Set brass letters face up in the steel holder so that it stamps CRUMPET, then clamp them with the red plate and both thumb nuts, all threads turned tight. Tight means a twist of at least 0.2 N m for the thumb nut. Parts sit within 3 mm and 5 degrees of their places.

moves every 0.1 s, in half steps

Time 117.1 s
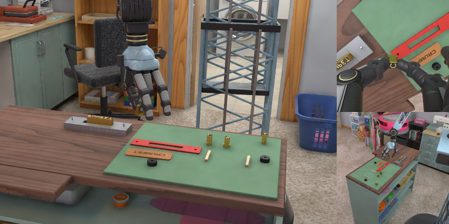C522 R481614560503600495555494417008t500483675i530594676m500515677r470595676e479445620

R406500550500574500500
R407500553500576500500
R407500553502574501500
R401500554502566501500
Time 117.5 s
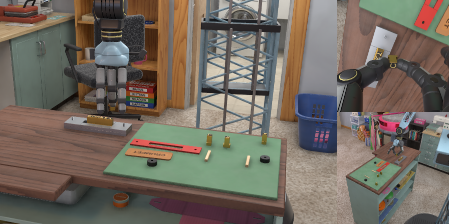C522 R460614572500600494502494400008t500483675i530594676m500515677r470595676e475443627

R398502554500558500500e468508548
R404514553500538500500e461524554
R417528548499518502500e463538548
R448538530499508502500
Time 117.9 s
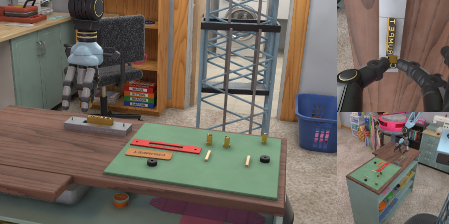C522 R442617582499600494477494403008t500483675i530594676m500515677r470595676e467448638

R478538512
R496524502
hold
hold
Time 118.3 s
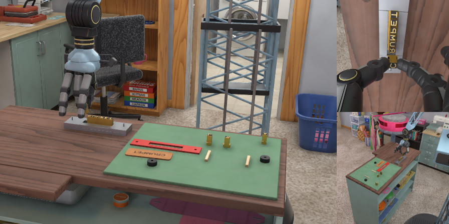C522 R439623583498600494476494403008t500483675i530594676m500515677r470595676e466453639

R500498500
hold
R500504500
R502508501
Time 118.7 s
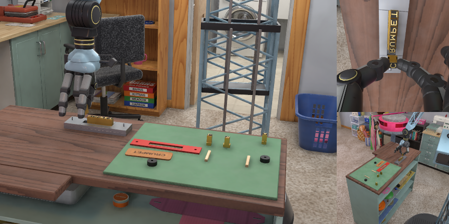C522 R439623583498600494476494403008t500483675i530594676m500515677r470595676e466453638

R502510501501500498500
R500512500
R499512502
R500510500
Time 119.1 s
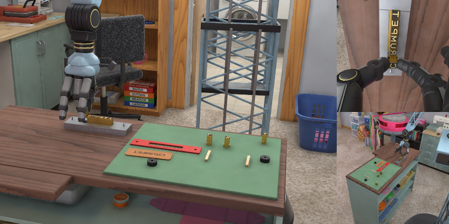C522 R439626583499600494476494403008t500483675i530594676m500515677r470595676e465456638

R500510500
R500510500
R500510500
R502510501
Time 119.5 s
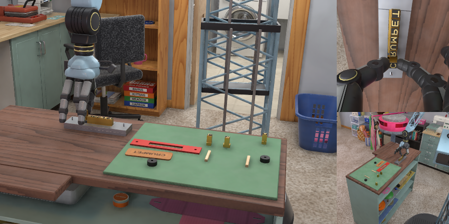C522 R439628583499600494476494403008t500483675i530594676m500515677r470595676e465458638

R502512501
R500512500
R500510500
R500510500
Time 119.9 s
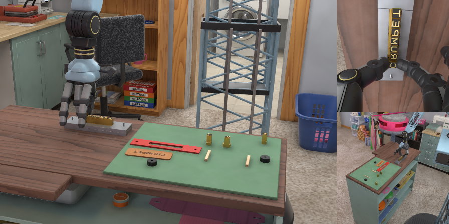C522 R439631583499600494476494403008t500483675i530594676m500515677r470595676e465460637

R500508500
R501506498
R503504499
R502502501
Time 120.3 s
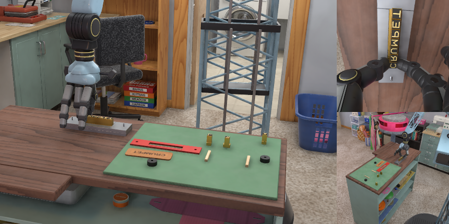C522 R439632583499600494476494403008t500483675i530594676m500515677r470595676e465462637

hold
hold
hold
Rt500506498m500491497
R500498500t500501500m500499500
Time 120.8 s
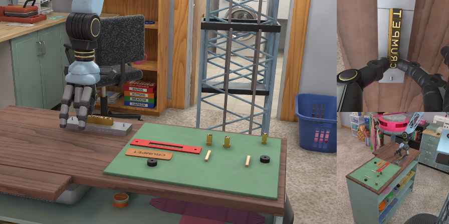C522 R439632583499600494476494403009t500483675i530594676m500515677r470595676e465462637

Rt500499500m500501500
hold
Rt500499499m500500499
Rt500499499m500500499
Rt500495500i500502499m500504500r500502499
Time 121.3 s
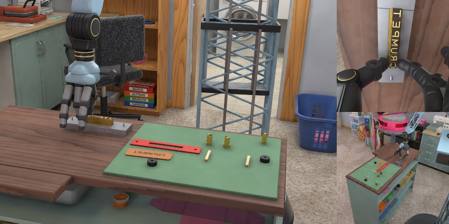C522 R439632583499600494476494403013t500481675i530594676m500518677r470595676e465462637

R499496502t500493500i500514493m500507500r500515492
R499480502t500494501i500517491m500505501r500517491
R501464498i500520488r500516490
R513458492i500517488r500515489
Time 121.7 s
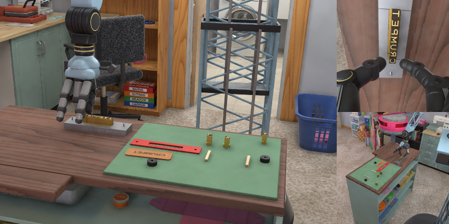C522 R439627583499600494476494403025t500475676i530614665m500523678r470613666e465458638

R523462487i500512491r500513490
R517476490i500507494
Rr500504496
R500498500501502498500i500502498
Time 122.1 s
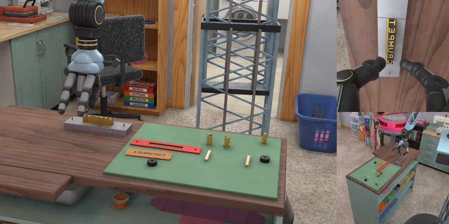C522 R442623582499600494476494403025t500475676i530623658m500523678r470623658e467452636

Rr500501499
hold
R502500501m500501500
Rt500490504m500510503
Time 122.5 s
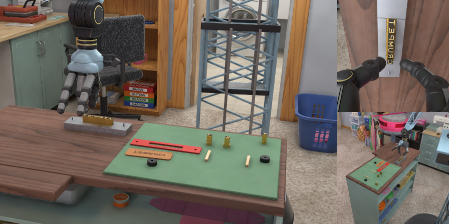C522 R442623582499600495476495403026t500474676i530624657m500524678r470625657e467453636

Rt500471507m500531506
R500500500t500446503m500546503
Rt500445497m500554496
Rt500458493m500538494
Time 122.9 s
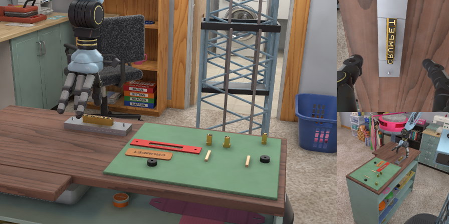C522 R442623582499600495476495403132t500422681i530624657m500578681r470625657e467453636

Rt500479494m500521495
Rt500490497
Rt500495498
Rt500500499m500499500
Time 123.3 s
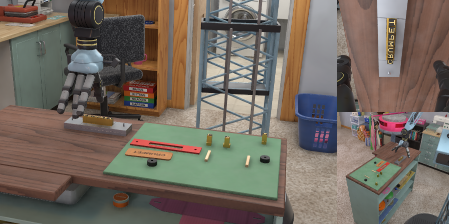C522 R442623582499600495476495403152t500408676i530624657m500590678r470625657e467453636

R503494499t500505499m500495500
R505490496t500508500m500491500
R513490492t500509500m500490500
R519494489t500510500m500490500
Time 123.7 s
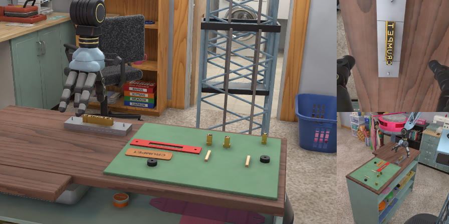C522 R444621580499600495475495403138t500418677i530624657m500579679r470625657e468451635

R524494485t500509499m500490499
R531496482t500507499m500490499
R536496479t500506500m500490500
R540498476t500506500m500490500
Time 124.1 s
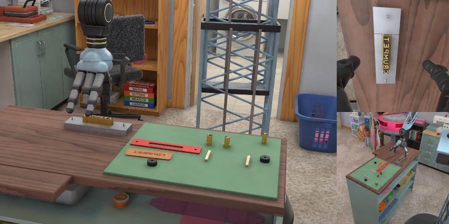C522 R451620576499600494475494403116t500426676i530624657m500566678r470625657e471449630

R542498473t500507500m500489500
R544498474t500508500m500489500
R547498474503498499500t500509499m500489500e524494468
R547500474t500509500m500489500e525498466
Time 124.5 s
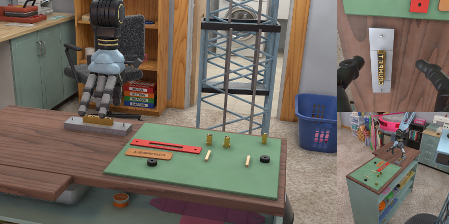C522 R461620571499600496476496403094t500435676i530624657m500552678r470625657e477447622

R545500472t500509500m500488494e528494466
R545500472t500509500m500488489e529496464
R547500474t500509500m500489485e532494464
R547500474502500501500t500509500m500491488e531496465
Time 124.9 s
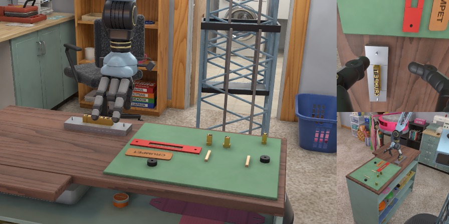C522 R471620565499600496476496403068t500445676i530624657m500536665r470625657e483446614

R545500472t500509497m500497493e530498467
R545500472t500510492m500498497e531496468
R545500472501500498500t500511487e531500468
R545498472t500511485m500499500e533496469
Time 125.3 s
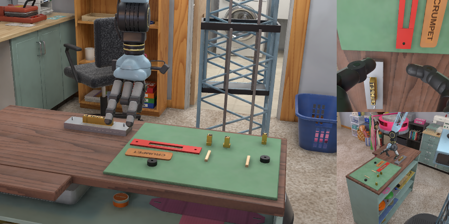C522 R480620558500600497476497403051t500459666i530624657m500533660r470625657e490446607

R544498474t500504492e532498471
R544500474502500501500t500502495e532500471
R547502474t500501497
R545502472t500502498
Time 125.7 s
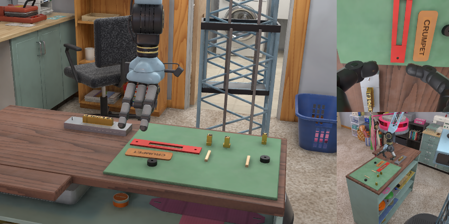C522 R490621553499600498476497403046t500464657i530624657m500533660r470625657e497445601

R545504472t500499503i500499501m500497499r500499501
R545506472t500501503i500496504m500494498r500495504
R540512476t500502500i500501500m500501500r500500499
R536516479r500502499
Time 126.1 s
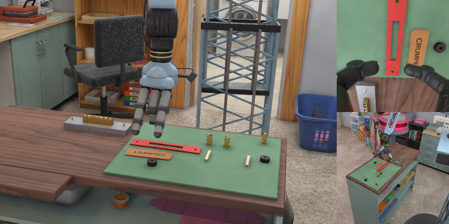C522 R499623547499600498476498403043t500465659i530624657m500530659r470622659e504447595

R528520483m500503501
R522524488
R513526495
R504522498500500500500
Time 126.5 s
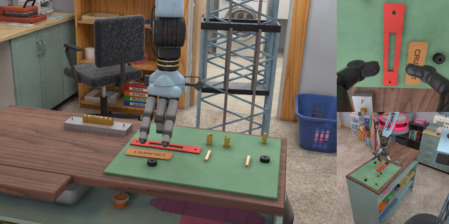C522 R504628545499600498476498403044t500465658i530623658m500532660r470625657e508451591

R500518500
R500514500
hold
hold
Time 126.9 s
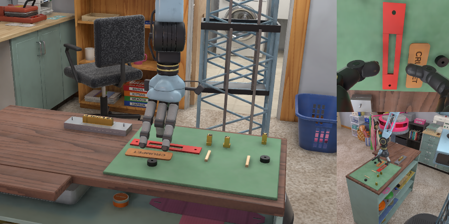C522 R504630545499600498476498403043t500465658i530623658m500532660r470625657e508454590

hold
hold
R500526500
R501548503
R501552503
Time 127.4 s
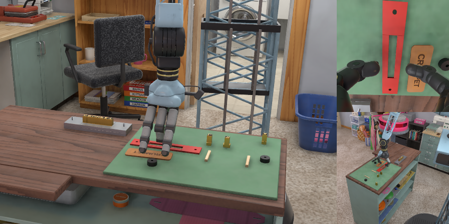C522 R504635545499600498476498403043t500465658i530623658m500532660r470625657e508459589

R500540500500500500500
R502522501
hold
hold
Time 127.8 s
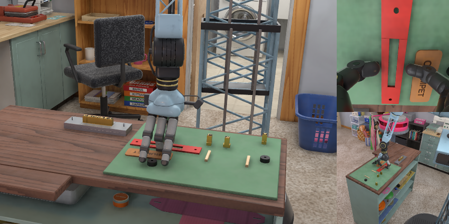C522 R504641545500600498476498403043t500466658i530623658m500532660r470625657e508464589

hold
R500502500t500504500m500498500
Rt500507500m500494500
Rt500510500m500491500
Rt500506500m500494500
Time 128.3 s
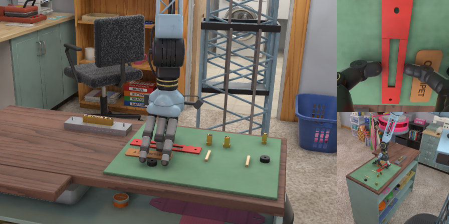C522 R504641545500600498476498403033t500471658i530623658m500527660r470625657e508464589

Rt500501499i500500499m500497499r500498502
Ri500498501m500496498r500495505
Ri500498502r500493506
Rt500503499i500499500m500496498
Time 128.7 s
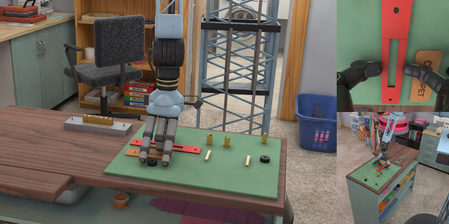C522 R503641545499600498476498403033t500470657i530618663m500527659r470621661e508464589

Rm500496499r500498502
R500500500i500501499r500497502
R500496500
R500490500
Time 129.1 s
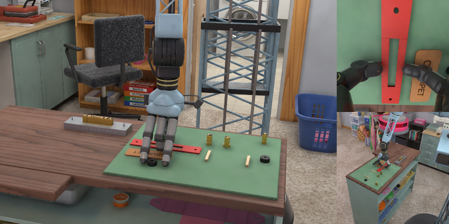C522 R503640545499600498476498403032t500471658i530616665m500526660r470616664e508464589

R500484500t500504499i500503498m500495499r500498501
R502478501i500502498m500494498r500497502
R502468501t500505498i500501499m500493497r500496503
R497458501i500498501m500492497r500496503
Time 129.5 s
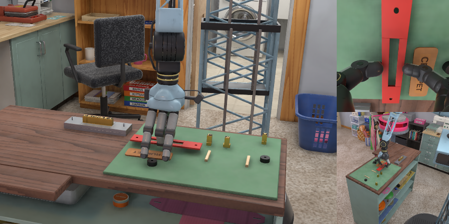C522 R504636545499600498476498403032t500471658i530617664m500526660r470612666e508459589

R484444509t500506498i500495504m500491496r500495503
R468436522i500494504m500490496r500495503
R440446539t500507497i500494504m500489495r500495503e448452549
R415464554e430470561
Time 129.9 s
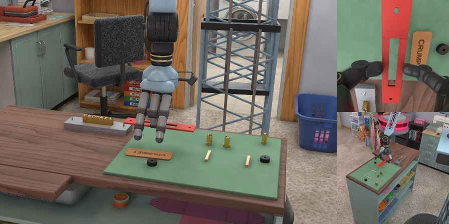C522 R497624550499600498476498403032t500472658i530610668m500526660r470607670e503448595

R402484564t500508497i500495503m500488495r500496502e424486567
R399494564t500509496i500494503m500487494r500495502e421500570
R400500566i500494504m500486494r500495503e425506572
R400500566i500493503m500485493r500496502e429510573
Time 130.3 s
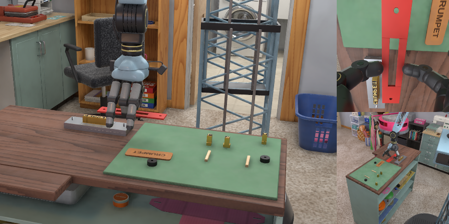C522 R475621563499600498476498403031t500472658i530604672m500526660r470601673e487446610

R403502565t500510495i500494503m500484493r500496502
R405504562i500495502r500496502
R417512555i500496502r500496502
R432522543
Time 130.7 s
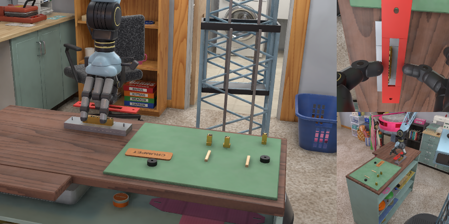C522 R455623577500600498476498403031t500472658i530598675m500526660r470597675e474450626

R462530525
R485532512
R496518502
R500506500
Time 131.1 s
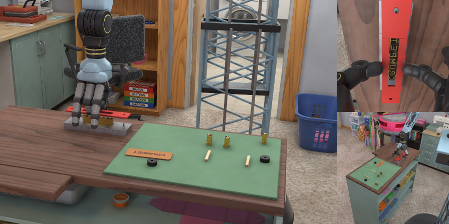C522 R449629581500600498476498403031t500472658i530596676m500526660r470595676e470456629

hold
hold
hold
R500502500i500498501
R499508502499502497500
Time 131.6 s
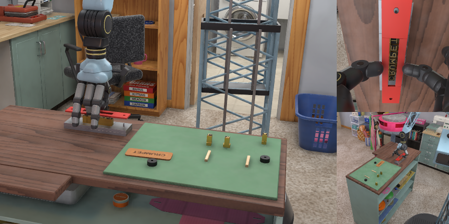C522 R449629581500600498476498403031t500472658i530596676m500526660r470595676e471456629

R499510502
R499510502
R501510498
R503512499
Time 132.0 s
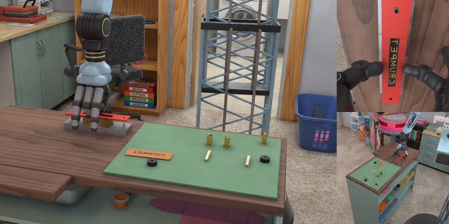C522 R449632581501600498475498403031t500472658i530594676m500526660r470595676e469459630

R500512500
R499510502
R500510500
R500510500
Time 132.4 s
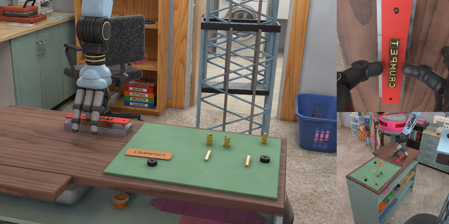C522 R449634581501600498475498403031t500472658i530594676m500526660r470595676e469462629

R500510500
R500510500
R500510500
R500508500
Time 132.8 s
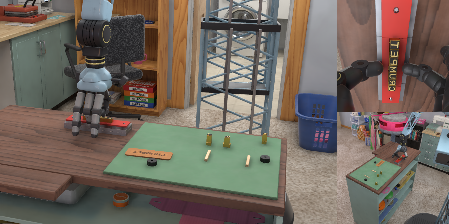C522 R449637581501600498475498403031t500472658i530594676m500526660r470595676e469464629

R500504500
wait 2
Rt500506497m500490496
Rt500501500m500498500
R500498500t500499500m500501500
hold
Rt500498500m500502500
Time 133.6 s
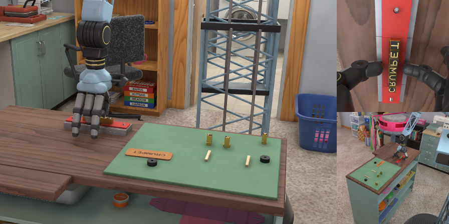C522 R449637581501600498475498403033t500471658i530594676m500527660r470595676e469464629

Rt500497500i500509496m500503500r500508496
Rt500494500i500517491m500505500r500518490
R502496501i500517490r500520488
R502478501i500516490r500518488
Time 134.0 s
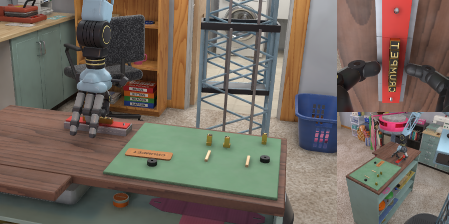C522 R449636581501600498475498403042t500466658i530611668m500532660r470613666e469464629

R504456498i500514489r500512491
R525440488i500511491r500508494e508446498
R552434477r500504496e522432486
R579450464501498498500e543440454
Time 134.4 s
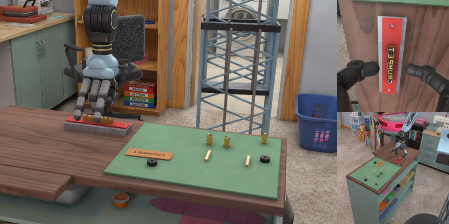C522 R456624577500600497475498403044t500465658i530623658m500532660r470623658e472452627

R600472456501496498500i500502499r500502498e557458433
R610490451502496501500e566474424
R607496452502496501500e571480423
R609500453500496500500
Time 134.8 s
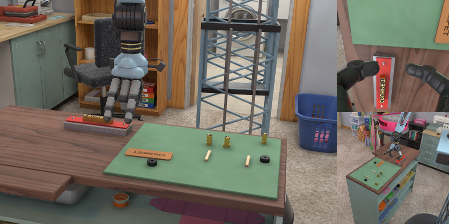C522 R480621567500600498478498402044t500465658i530625657m500532660r470625656e486445611

R610500451500494500500
R610500451500494500500
R609500453500496500500
R610500451500496500500
